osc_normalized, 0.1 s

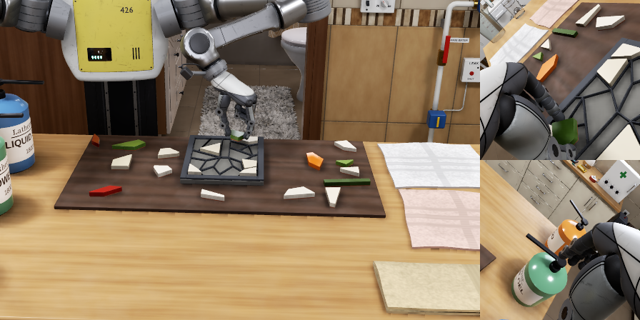R 614 -238 322, 0 0 -100, 100 0 0, 104, tips 9 -10 133, 25 112 135, 7 113 135, -11 113 131. L 560 301 63, 0 0 -100, -44 -90 0, 18, tips 15 -26 134, 17 -73 135, 7 -49 68, -11 -46 61. Base. Camera 2103 89 733, -89 13 -43, 13 99 1

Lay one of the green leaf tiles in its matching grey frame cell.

[0.000, 0.000, 0.000, 0.000, 0.000, 0.000, -1.00, 0.000, 0.000, 0.000, 0.000, 0.000, 0.000, 0.000, 0.000, 0.000, 0.000, 0.000, 0.000, 0.000, 0.000, 0.000, 0.000, 0.000, 0.000, 0.94, 0.000, 0.000, 0.000, 0.000, 0.000, 0.000, 0.000, 0.002, 0.008, 0.000, 0.004, 0.009, 0.000, 0.000, 0.000]
